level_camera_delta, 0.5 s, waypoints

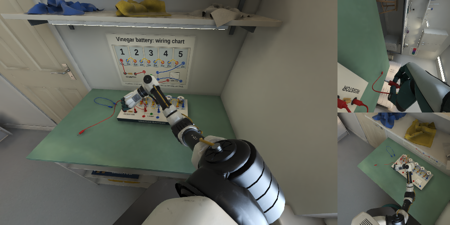R -268 476 511, -78 56 26, -33 -3 -94, 1, tips 18 35 106, 19 56 108, 6 45 62, -10 43 56, -22 42 51. Base. Head -45 45. Camera 1483, 1 72 70, 100 -1 0

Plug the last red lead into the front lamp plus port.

R559577524501502500499t501507497i502492496m500499501r500500500l501499501 B500500500
